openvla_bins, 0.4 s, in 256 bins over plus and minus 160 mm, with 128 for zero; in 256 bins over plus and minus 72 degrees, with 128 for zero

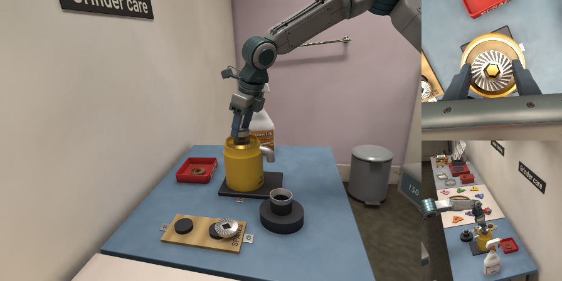R 89 -34 728, -15 83 53, 58 -36 73, 55. Base. Camera 1320, -12 -92 -36

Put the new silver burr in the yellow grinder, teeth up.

129 135 131 128 128 128 115 128 128 128
